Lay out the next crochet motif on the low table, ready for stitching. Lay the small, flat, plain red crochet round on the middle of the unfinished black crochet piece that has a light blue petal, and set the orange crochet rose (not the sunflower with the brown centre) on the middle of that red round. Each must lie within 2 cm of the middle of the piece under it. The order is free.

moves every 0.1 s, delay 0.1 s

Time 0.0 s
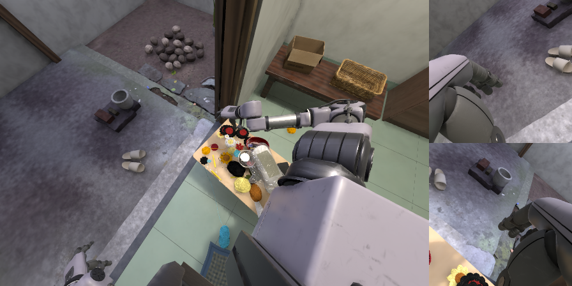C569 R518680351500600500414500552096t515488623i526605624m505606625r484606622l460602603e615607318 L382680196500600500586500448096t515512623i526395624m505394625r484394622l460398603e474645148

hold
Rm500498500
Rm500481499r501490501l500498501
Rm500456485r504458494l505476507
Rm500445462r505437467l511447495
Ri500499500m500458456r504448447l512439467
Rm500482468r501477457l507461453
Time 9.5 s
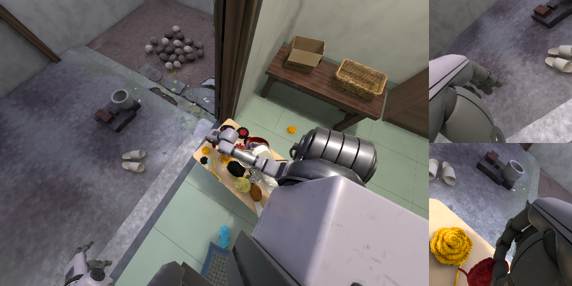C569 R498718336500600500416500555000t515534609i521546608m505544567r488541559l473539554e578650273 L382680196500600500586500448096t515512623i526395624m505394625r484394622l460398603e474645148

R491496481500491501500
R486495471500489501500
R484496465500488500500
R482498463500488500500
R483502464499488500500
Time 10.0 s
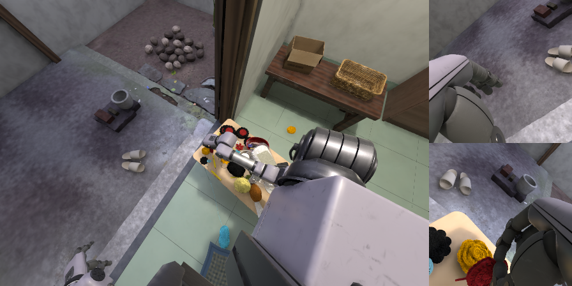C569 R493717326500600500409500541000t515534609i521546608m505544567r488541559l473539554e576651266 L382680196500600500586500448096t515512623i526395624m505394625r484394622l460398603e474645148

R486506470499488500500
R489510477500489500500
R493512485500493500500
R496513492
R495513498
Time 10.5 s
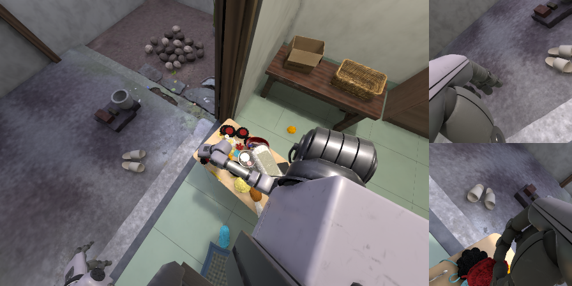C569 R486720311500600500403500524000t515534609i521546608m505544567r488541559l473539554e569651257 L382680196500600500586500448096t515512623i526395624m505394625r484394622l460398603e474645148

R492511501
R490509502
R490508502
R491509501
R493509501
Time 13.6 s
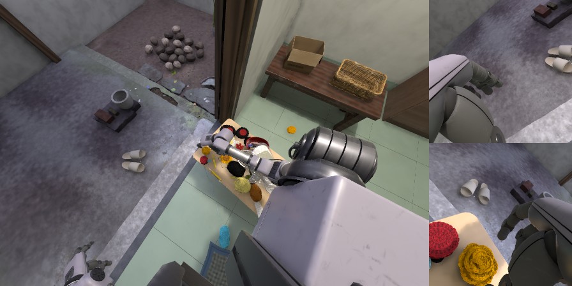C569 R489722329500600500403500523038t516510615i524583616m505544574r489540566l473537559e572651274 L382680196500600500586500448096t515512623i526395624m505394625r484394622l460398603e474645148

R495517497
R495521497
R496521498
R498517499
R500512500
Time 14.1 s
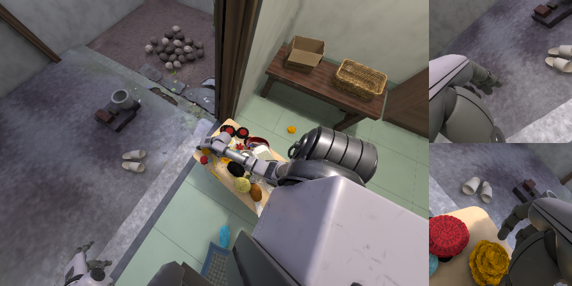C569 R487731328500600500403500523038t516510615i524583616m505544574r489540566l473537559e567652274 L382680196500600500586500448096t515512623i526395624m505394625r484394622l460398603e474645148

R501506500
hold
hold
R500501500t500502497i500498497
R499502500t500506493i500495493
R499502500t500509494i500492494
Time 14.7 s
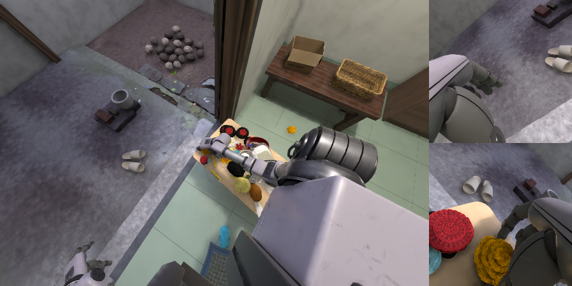C569 R487733328500600500403500523037t516510615i524582616m505544574r489540566l473537559e566652274 L382680196500600500586500448096t515512623i526395624m505394625r484394622l460398603e474645148

R500502500t500510496i499490497
R500503500t500504500i500499500
Rt500502499i500497499m500500499r500500499l500501499
R500501500t500502499i500497499m500500498r500500498l500501498
Rm500500497
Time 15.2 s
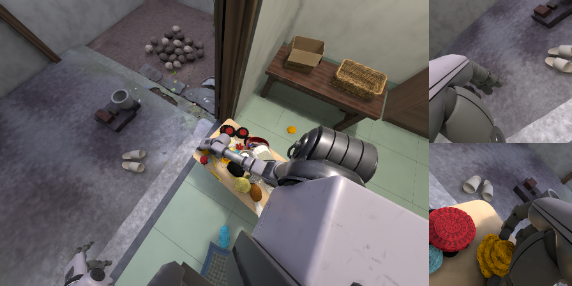C569 R487734328500600500403500524025t515519609i523575610m505544574r489540566l473537559e565652274 L382680196500600500586500448096t515512623i526395624m505394625r484394622l460398603e474645148

R500495500r500501498
R500488500l500500499
R501482500m500500499
R501480500r500500499
R500486501t500502500
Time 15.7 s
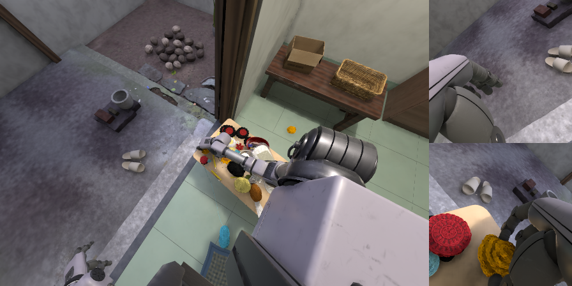C569 R487731328500600500403500523023t515520608i523572610m505544571r489541563l473538557e567652274 L382680196500600500586500448096t515512623i526395624m505394625r484394622l460398603e474645148

Ri500498499
hold
hold
R498498488
R496496477
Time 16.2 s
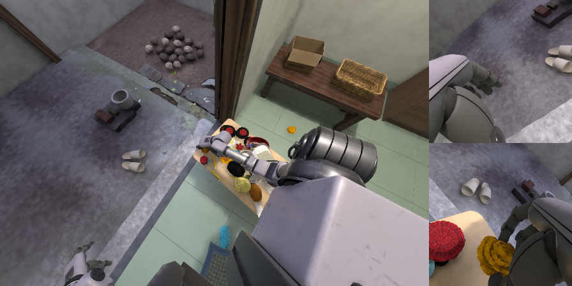C569 R487726328500600500403500524022t515521609i523572609m505544570r489541562l473538557e568652274 L382680196500600500586500448096t515512623i526395624m505394625r484394622l460398603e474645148

R495498468
R494501466
R495508474
R497514485
R499515495
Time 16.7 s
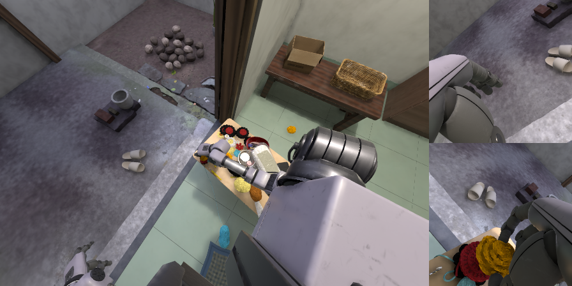C569 R485727314500600500403500524022t515521609i523572609m505544570r489541562l473538557e566652261 L382680196500600500586500448096t515512623i526395624m505394625r484394622l460398603e474645148

R499510500
R500505501
hold
hold
hold
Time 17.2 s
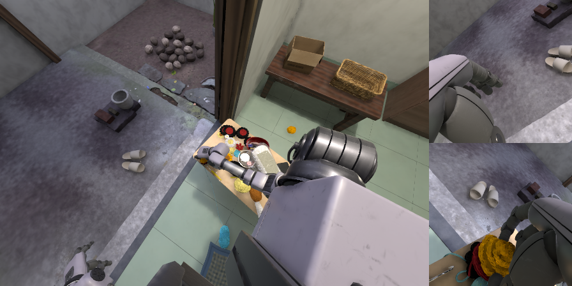C569 R484731313500600500403500523022t515521609i523572609m505544570r489541562l473538557e565652260 L382680196500600500586500448096t515512623i526395624m505394625r484394622l460398603e474645148

Ri500499500
Rt500499501i500501502m500500501r500500501
Rt500494504i500507505m500500503r500499503l500500502
R500500499t500491506i501510507m500500504r500499504l500499503
Rt500491505i501509505
Rt500494503i500506503
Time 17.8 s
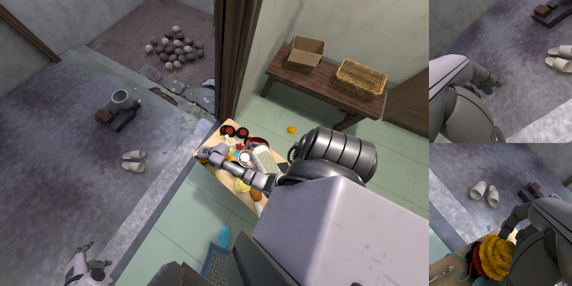C569 R484731312500600500403500523033t515514613i524580615m505544574r489540566l473538559e565652260 L382680196500600500586500448096t515512623i526395624m505394625r484394622l460398603e474645148

Rt500498501i500502501
R500499500
R500498500i500499499
R500497500
R500495500
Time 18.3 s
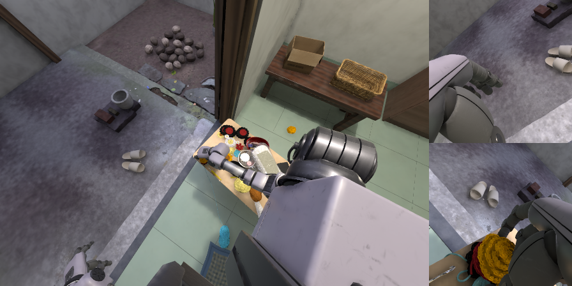C569 R484731312500600500403500523038t515510615i524583616m505544574r489540566l473537560e565652260 L382680196500600500586500448096t515512623i526395624m505394625r484394622l460398603e474645148

R500490500
R500483500
R500474500
R500467500
R499467500
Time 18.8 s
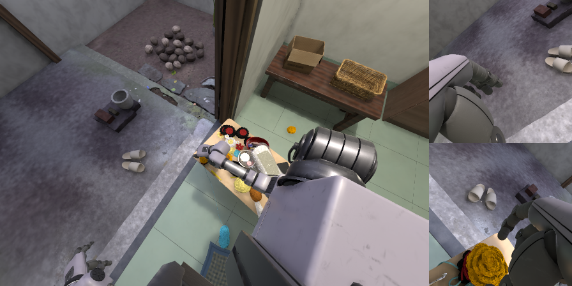C569 R484722312500600500403500524038t515510615i524582616m505544574r489540566l473537560e567652258 L382680196500600500586500448096t515512623i526395624m505394625r484394622l460398603e474645148

R499469500
R499480499
hold
hold
hold
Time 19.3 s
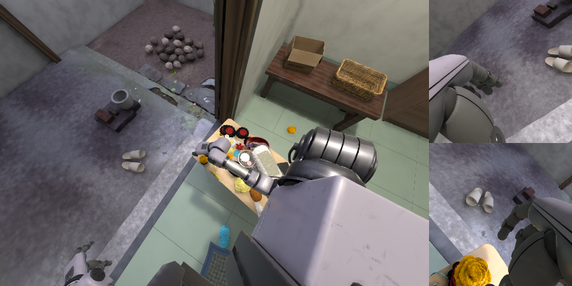C569 R484711312500600500403500524038t515510615i524583616m505544574r489540566l473537560e568651256 L382680196500600500586500448096t515512623i526395624m505394625r484394622l460398603e474645148

hold
hold
hold
hold
hold
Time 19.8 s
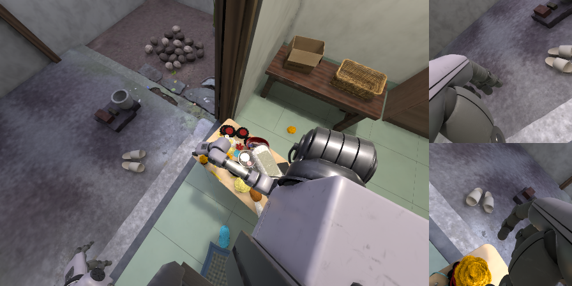C569 R484711312500600500403500523038t515510615i524583616m505544574r489540566l473537560e568651256 L382680196500600500586500448096t515512623i526395624m505394625r484394622l460398603e474645148

hold
hold
hold
hold
hold
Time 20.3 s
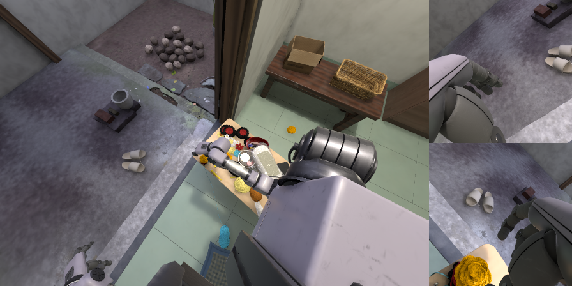C569 R484711312500600500403500523038t515510615i524583616m505544574r489540566l473537560e568651256 L382680196500600500586500448096t515512623i526395624m505394625r484394622l460398603e474645148

done
